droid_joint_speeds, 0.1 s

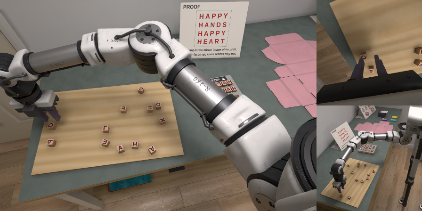R joints -18 96 -103 68 -79 81 94, 641 491 74, -1 -1 -100, -17 -98 1, 31. Torso joints 662. Base. Camera 244 208 612, 55 -13 -83, -24 -97 0

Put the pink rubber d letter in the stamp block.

[-0.10, -0.07, -0.03, -0.12, -0.02, -0.04, -0.02, 0.72, 0.000, 0.000, 0.000, 0.00]
